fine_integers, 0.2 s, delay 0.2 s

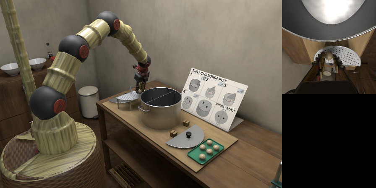R 625 511 152, 4 43 -90, -96 -24 -16, 29. Base. Camera 51 -800 860, 36 81 -46, 91 -42 -3
62482,51077,15203,-21903,16432,3241,2913,0,0,0

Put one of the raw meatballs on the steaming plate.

62636,51404,14171,-21837,16393,3216,2901,-12,-4,0
